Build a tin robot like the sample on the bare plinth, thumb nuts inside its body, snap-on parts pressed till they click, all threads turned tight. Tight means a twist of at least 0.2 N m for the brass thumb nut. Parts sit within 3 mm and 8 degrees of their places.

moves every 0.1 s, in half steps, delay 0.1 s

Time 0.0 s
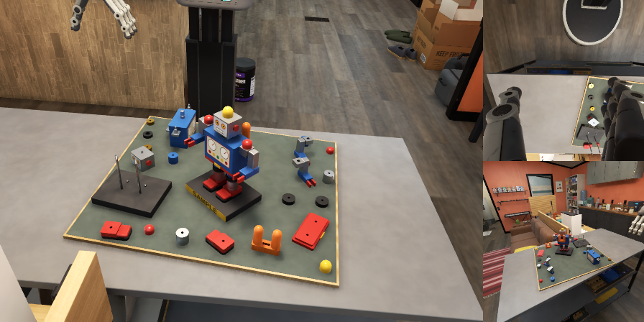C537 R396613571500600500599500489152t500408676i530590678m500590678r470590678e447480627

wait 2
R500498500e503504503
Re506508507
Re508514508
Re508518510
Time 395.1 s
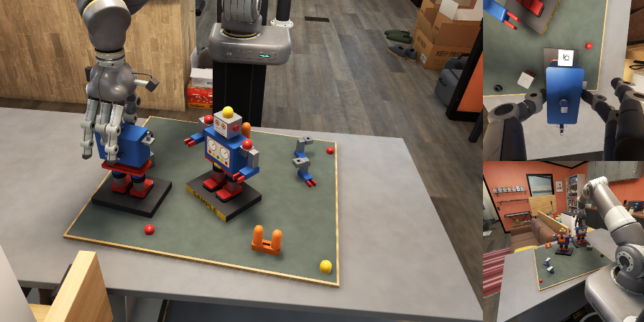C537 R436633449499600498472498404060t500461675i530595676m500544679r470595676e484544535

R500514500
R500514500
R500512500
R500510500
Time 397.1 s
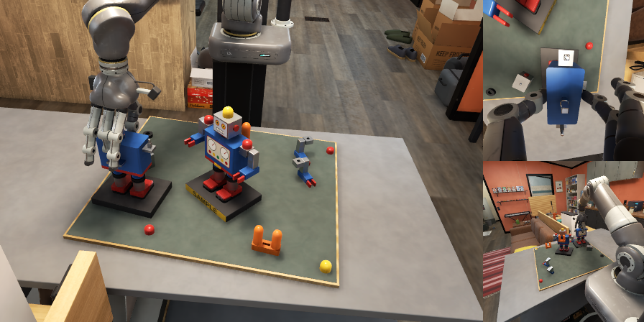C537 R437638449498600495472494404059t500462674i530595676m500545679r470595676e484543535

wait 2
R500528498
R500522498
R500514498
R500504498
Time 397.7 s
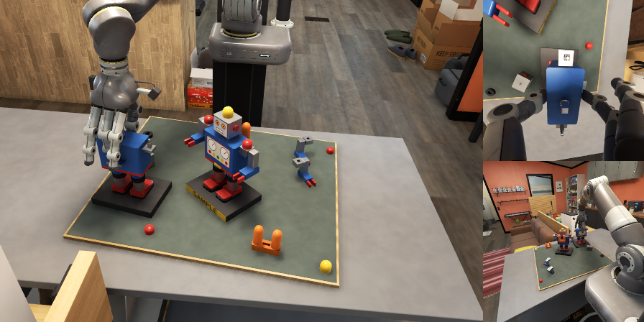C537 R437638449498600495472494404059t500462674i530595676m500545679r470595676e485543535

R500500498
R500496498
R500494500
hold
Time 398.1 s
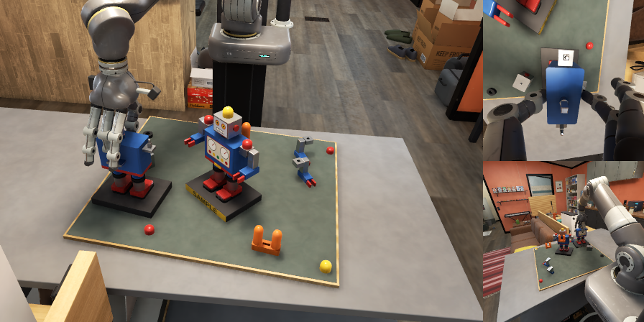C537 R437638449498600496472495404060t500461674i530595676m500544679r470595676e485543535

hold
R500498500
R500500500
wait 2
Rt500516496m500471493
Rt500501500m500501500
Rt500498500m500502500
Rt500497500m500503500
Rt500497500m500504500
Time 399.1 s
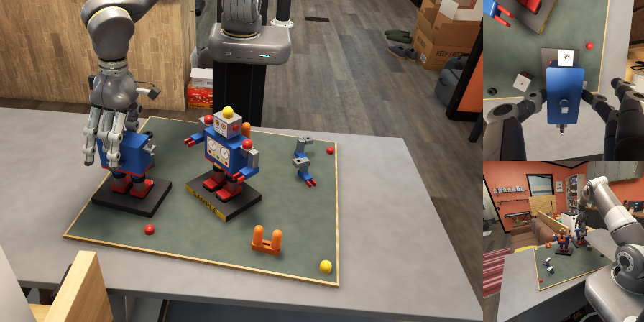C537 R437638449498600496472496404062t500460674i530595676m500545679r470595676e484543535

R500502500t500491501i500508496m500505500r500508496
Rt500490501i500517491m500502500r500517491
Rt500492501i500517491r500517490
Rt500496501i500516490r500516489
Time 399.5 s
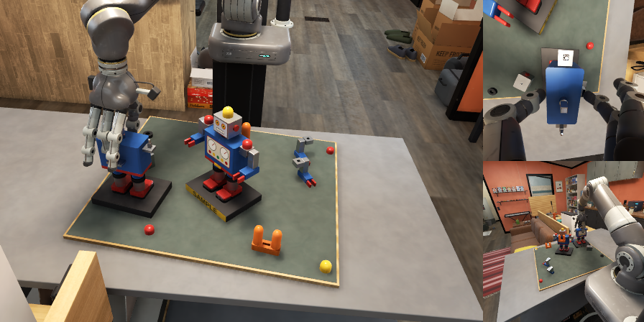C537 R437638449499600496471496404073t500453675i530602673m500549679r470602673e484544535

Ri500514489m500499499r500514489
Ri500511491r500511491
Rr500507494
R504494499500498500500i500504497r500504497
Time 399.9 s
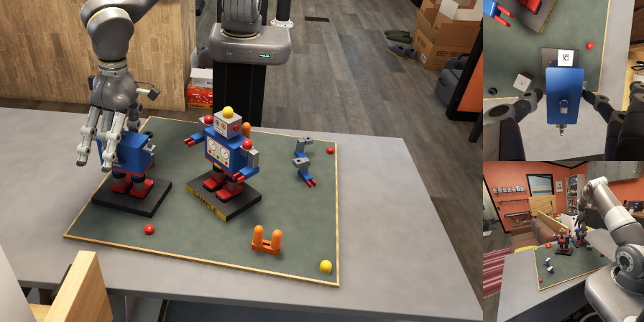C537 R437638449499600497471496404076t500449676i530621660m500548678r470621660e484544535

R508486499500496500500
R522470498500490502500
R542456497501480504500
R563454491503470504500
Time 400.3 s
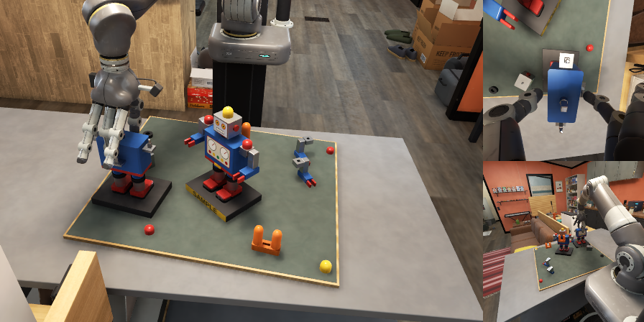C537 R439635449498600496475496403076t500449676i530625657m500548678r470625657e486542536

R578466483503462506500
R586488471501458506500
R591512463501454506500
R592530458501452508500
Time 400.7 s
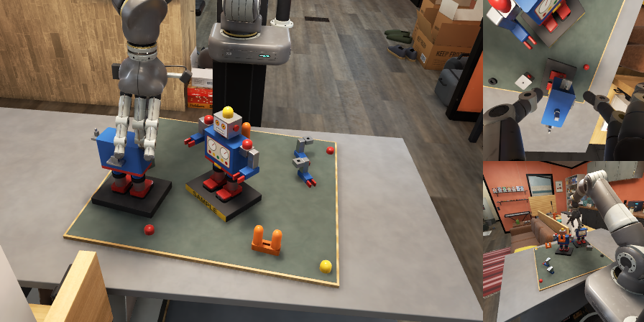C537 R455628445495600496503496400076t500449676i530625657m500548678r470625657e493537538

R593542452501454508500e542526475
R593544450499454506500e542530473
R593546452497454507500
R591544452497454507500
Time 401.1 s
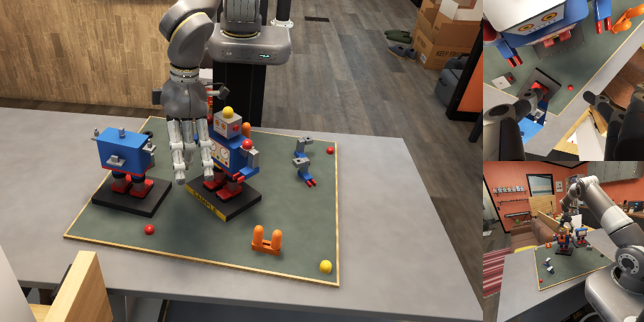C537 R475636435492600495538498408076t500449676i530625657m500548678r470625657e502543532

R591542452497452505500
R591544450495452505500
R591546450495454505500
R591544452495454505500
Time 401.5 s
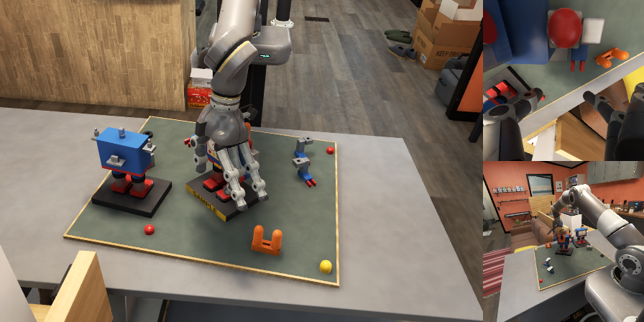C537 R496646424490599489569499428076t500449676i530625657m500548678r470625657e509551526

R591544452493452505500
R586542455492456503500
R576536459494462501500
R557528466494470501500
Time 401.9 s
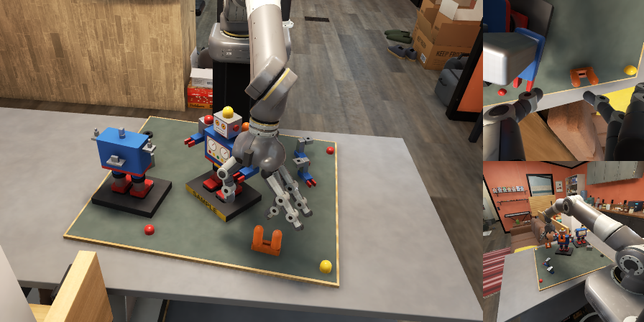C537 R516655413491598483590500456076t500449676i530625657m500548678r470625657e516563521

R537518478494480501500
R520508488496488501500
hold
hold
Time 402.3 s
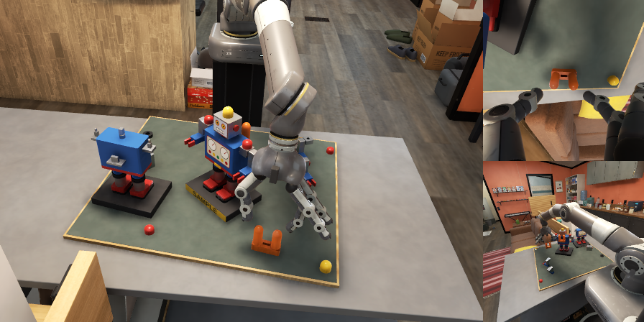C537 R525660408493597479596501472076t500449676i530625657m500548678r470625657e519570518

hold
hold
R500500500
hold
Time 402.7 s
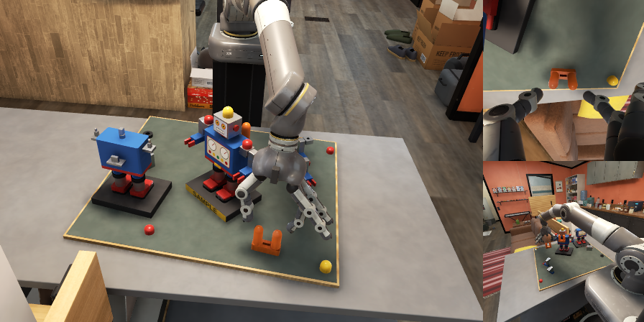C537 R525660408494597478596500472076t500449676i530625657m500548678r470625657e519570519

hold
R500506500
R498514500
R498522500
R498528500
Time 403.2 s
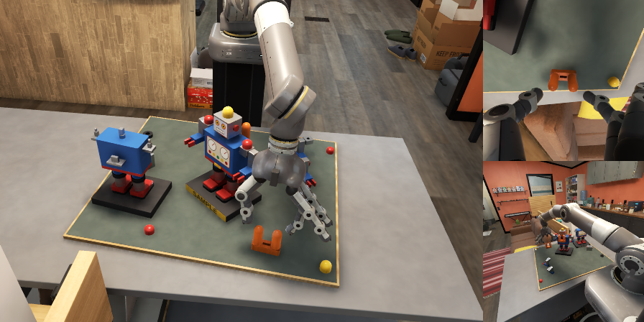C537 R525662408494597478596500472076t500449676i530625657m500548678r470625657e519571518

R500534500
R500536500
R500530500
R500522500
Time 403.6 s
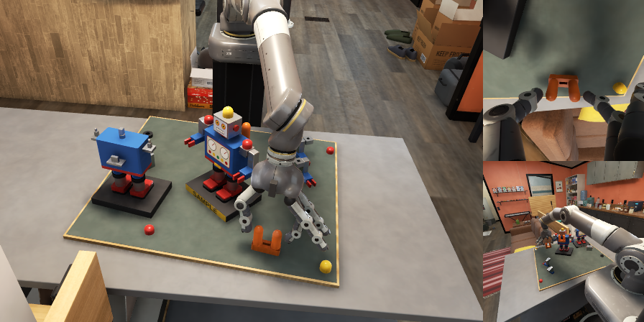C537 R525670408494597479596500472076t500449676i530625657m500548678r470625657e518574517

R500516500
R500510500
R500504500
hold
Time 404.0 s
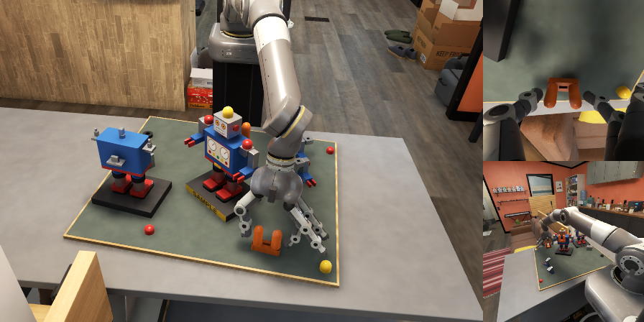C537 R525673408494597478596500472076t500449676i530625657m500548678r470625657e519576517

hold
Rt500505500m500495500
hold
Rt500505500m500495500
Rt500505500m500495500
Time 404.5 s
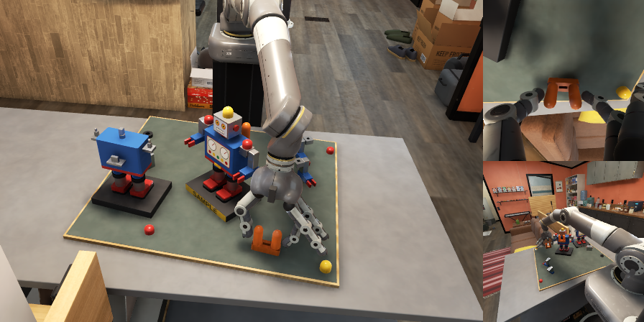C537 R525673408494597478596500472069t500452676i530625657m500544678r470625657e519576517

Rt500505500m500495500
Rt500505500m500495500
Rt500502500m500497500
Rt500508499i500497502m500488498r500495504
Rt500514497i500493506m500478495r500493506
Rt500516496i500492506m500476494r500493506
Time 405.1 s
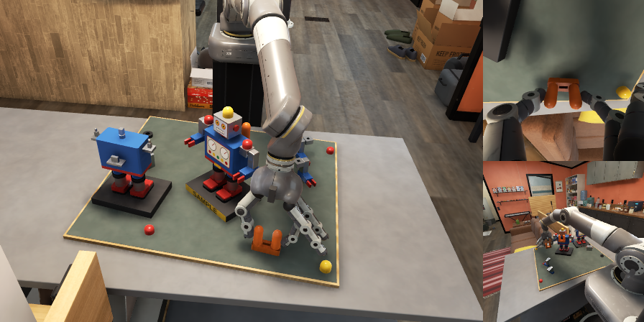C537 R525673408494597478596500472062t500455676i530624658m500541678r470624658e518576517

Rt500518496i500492506m500475494r500492506
Ri500492506r500492506
Ri500492505r500492506
Rt500516497i500492505r500492505
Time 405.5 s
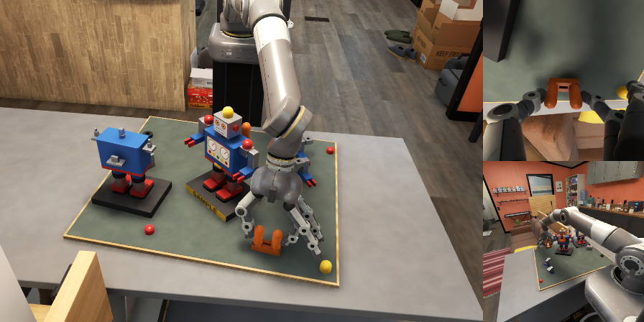C537 R525673408494597478596500472060t500457676i530614665m500540678r470614665e519576517

R500492500i500492505r500492505
R500480500i500492505r500492505
R494462501i500492505r500492505
R485442505i500492504
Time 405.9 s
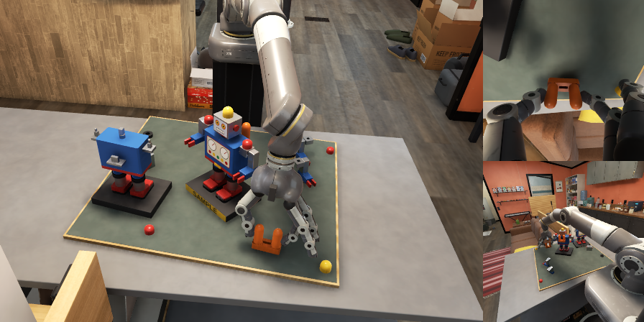C537 R525671408494597478596500472060t500457676i530605671m500540678r470605672e519575517

R467428508
R449424511
R431426512i500497501
R417430514
